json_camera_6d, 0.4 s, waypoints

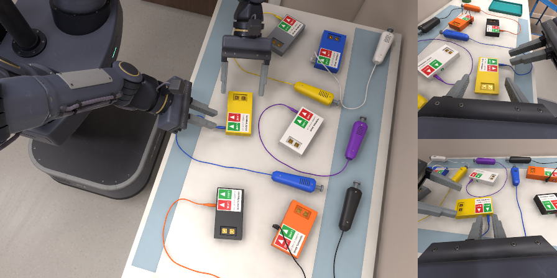R 4 -47 846, 80 28 53, -9 93 -36, 20. L 79 -117 869, -7 95 31, -100 -8 3, 77. Base. Camera 1626, 1 -35 -94
{"right": {"position": [0.004, -0.047, 0.846], "rotation": [0.594, -0.236, -0.769, -0.092, 0.930, -0.356], "gripper": 0.020}, "left": {"position": [0.079, -0.117, 0.869], "rotation": [-0.050, 0.307, -0.951, -0.997, -0.078, 0.027], "gripper": 0.077}, "base": [0.000, 0.000, 0.000]}

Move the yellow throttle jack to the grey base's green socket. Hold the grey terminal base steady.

{"right": {"position": [0.012, -0.058, 0.839], "rotation": [0.596, -0.265, -0.758, -0.040, 0.933, -0.357], "gripper": 0.060}, "left": {"position": [0.085, -0.135, 0.866], "rotation": [-0.022, 0.308, -0.951, -0.999, -0.037, 0.011], "gripper": 0.037}, "base": [0.000, 0.000, 0.000]}
